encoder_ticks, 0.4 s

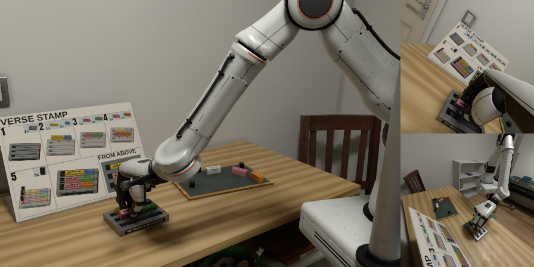R joints -70 37 111 -117 46 130, 414 563 49, 29 12 -95, 88 35 31, 13, tips 21 49 176, 34 83 178, 9 83 178, -15 61 80, -31 59 72. Torso joints 555. Camera -533 620 548, 92 -24 -29, -25 -97 2
1252,2469,3310,722,2567,3523,13,21,49,176,34,83,178,9,83,178,-15,61,80,-31,59,72,555

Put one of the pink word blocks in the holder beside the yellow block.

1284,2459,3266,920,2462,3361,0,22,59,173,33,78,176,9,78,176,-14,60,80,-30,59,72,555
